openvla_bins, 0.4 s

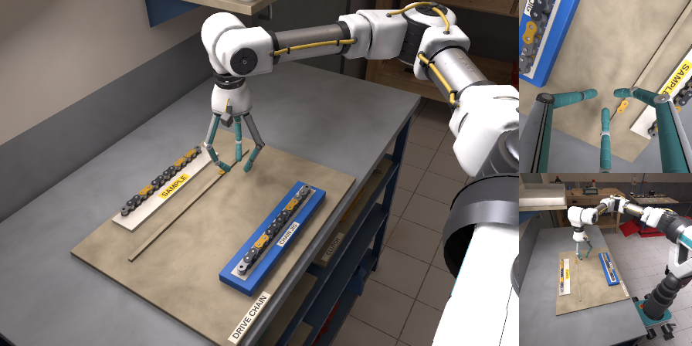R -49 -21 983, 4 76 64, -83 -33 44, 33, tips 0 -23 200, 20 12 199, -20 12 200. Base. Camera 694, -3 -76 -65

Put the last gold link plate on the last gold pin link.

109 124 151 128 128 128 48 128 128 128 128 128 128 128 128 128 128 128 128
